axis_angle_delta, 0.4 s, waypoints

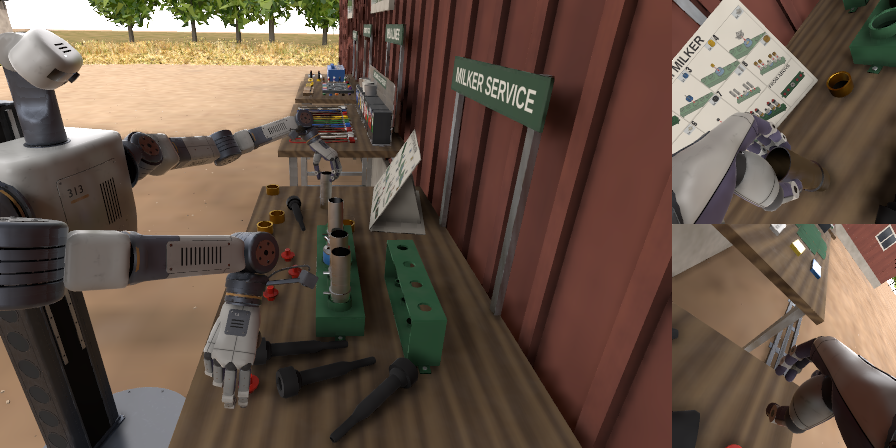R 540 -217 100, -11 -2 -99, 19 -98 0, 36, tips 15 21 125, 24 72 126, 6 72 125, -10 40 66, -22 39 59. L 433 769 124, 0 0 -100, -98 20 0, 37, tips 15 -21 124, 21 -72 125, 4 -73 125, -12 -68 121, -28 -70 109. Base. Camera 797 -680 641, -20 88 -43, 97 22 1

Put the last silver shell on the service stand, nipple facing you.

right position: 0.0 0.0 0.0; gripper: 3.6; thumb: 0.0 -0.1 -0.1; index: 0.0 0.0 0.0; middle: 0.0 0.0 0.0; ring: 0.0 0.0 0.0; little: 0.0 0.0 0.0
left position: 0.0 -0.1 2.3; rotation: -0.04 0.11 0.99 0.5; gripper: 2.1; thumb: 0.1 -2.0 -0.5; index: -0.1 1.1 -0.2; middle: 0.1 0.7 -0.2; ring: 0.0 0.0 0.0; little: 0.0 0.0 0.0
